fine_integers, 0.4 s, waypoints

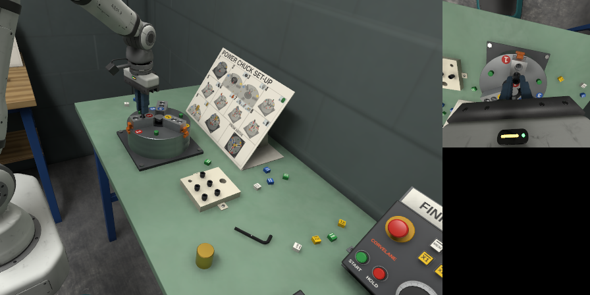R 495 213 1014, 0 0 -100, -19 98 0, 15. Base. Camera 146 -556 1474, 55 60 -58, 79 -61 12
49527,21277,101371,-3051,31228,-68,1470,0,0,0

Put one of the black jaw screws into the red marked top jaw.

49527,21277,100571,-3047,31218,68,0,-2,0,0
